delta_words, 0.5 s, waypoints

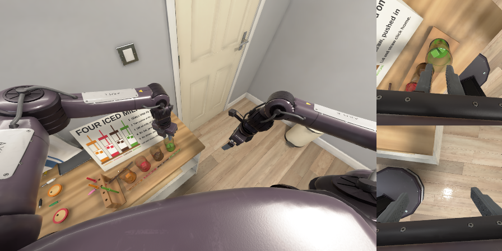R 210 549 303, -20 97 16, 64 0 77, 110. L -112 585 336, 0 100 0, 93 0 -37, 23. Base. Camera 745, 0 82 58, 100 0 0

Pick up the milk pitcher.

R up 10 tipaway 0 L up 10 away 1 B500500500
